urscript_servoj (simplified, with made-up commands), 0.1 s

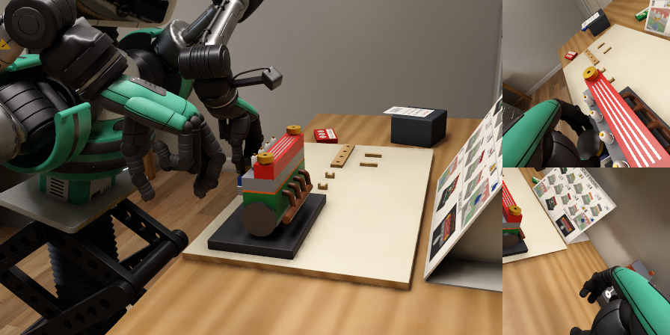R joints 147 93 -100 107 106 -84 -12, 458 -399 1032, 1 1 -100, 87 50 1, 43, tips 15 18 124, 24 76 126, 6 76 125, -10 40 66, -21 39 60. L joints 143 -5 -110 90 125 -108 172, 398 -39 933, -1 0 -100, 1 -100 0, 33, tips 14 -24 124, 24 -72 125, 6 -72 125, -10 -43 56, -22 -42 50. Torso joints 144. Base. Camera 759 -907 1256, -35 87 -34, 93 36 -6
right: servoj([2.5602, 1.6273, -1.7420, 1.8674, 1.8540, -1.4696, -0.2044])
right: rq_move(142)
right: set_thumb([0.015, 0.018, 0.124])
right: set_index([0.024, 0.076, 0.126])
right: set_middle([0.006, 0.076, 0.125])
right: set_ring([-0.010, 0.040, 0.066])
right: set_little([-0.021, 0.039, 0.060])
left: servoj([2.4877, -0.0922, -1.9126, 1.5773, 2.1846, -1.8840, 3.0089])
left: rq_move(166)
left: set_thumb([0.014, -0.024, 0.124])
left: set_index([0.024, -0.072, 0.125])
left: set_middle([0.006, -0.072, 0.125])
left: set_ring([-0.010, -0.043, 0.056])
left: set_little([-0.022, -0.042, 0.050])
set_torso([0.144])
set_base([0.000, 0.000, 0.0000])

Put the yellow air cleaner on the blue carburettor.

right: rq_move(140)
right: set_thumb([0.015, 0.018, 0.125])
right: set_index([0.024, 0.076, 0.125])
right: set_middle([0.006, 0.076, 0.124])
right: set_ring([-0.010, 0.040, 0.065])
left: rq_move(206)
left: set_thumb([0.015, -0.031, 0.123])
left: set_index([0.023, -0.068, 0.124])
left: set_middle([0.006, -0.068, 0.124])
set_base([0.000, 0.000, 0.0004])
